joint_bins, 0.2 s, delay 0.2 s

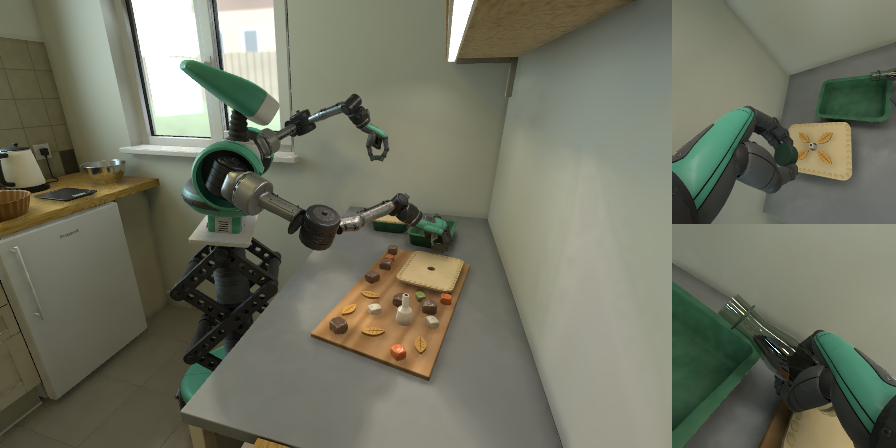R joints 71 29 -70 75 18 -61 78, 717 -149 46, 33 5 -94, 90 -33 29, 0, tips 15 41 121, 19 52 122, 4 48 122, -12 50 122, -28 62 109. L joints 121 42 -89 101 76 -90 68, 544 135 301, -1 0 -100, -98 -19 1, 21, tips 15 -28 124, 23 -65 125, 5 -64 125, -10 -42 56, -22 -42 51. Torso joints 240. Base. Camera 255 -1169 540, 9 93 -36, 100 -10 0

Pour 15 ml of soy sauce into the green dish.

128 128 128 128 128 128 128 0 128 128 128 128 128 128 128 128 128 128 128 128 128 128 128 128 128 128 128 128 128 128 17 128 128 128 128 128 128 128 128 128 128 128 128 128 128 128 128 128 128 128
